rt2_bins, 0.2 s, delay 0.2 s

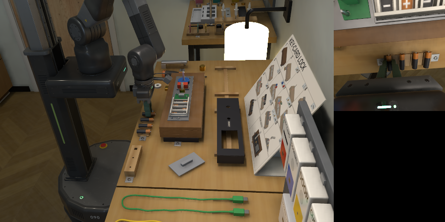R 336 -255 22, 0 0 -100, 0 -100 0, 13. Camera 584 -1263 721, -14 81 -56, 99 12 -8

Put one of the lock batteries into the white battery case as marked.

0 128 127 132 128 128 128 232
